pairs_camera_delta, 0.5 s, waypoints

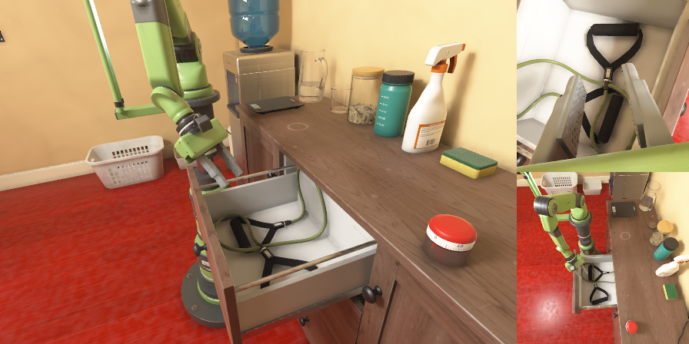R -57 19 628, 60 79 7, -61 52 -61, 38. Camera 578, -6 -87 -49

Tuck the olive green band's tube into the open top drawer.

position x=+76 y=+64 z=+72 rotation rx=+0.2 ry=-31.1 rz=-4.5
